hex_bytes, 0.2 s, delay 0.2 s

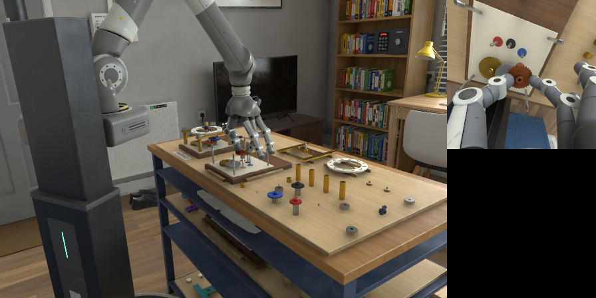R 49 349 1138, 0 100 0, 73 0 -69, 25, tips 0 -25 176, 30 95 176, 0 23 178, -30 100 174. Base. Camera 461, -1 30 95, 100 5 0

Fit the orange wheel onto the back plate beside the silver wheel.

800800823800800800EE6800800800800800800800800800800800800800800800
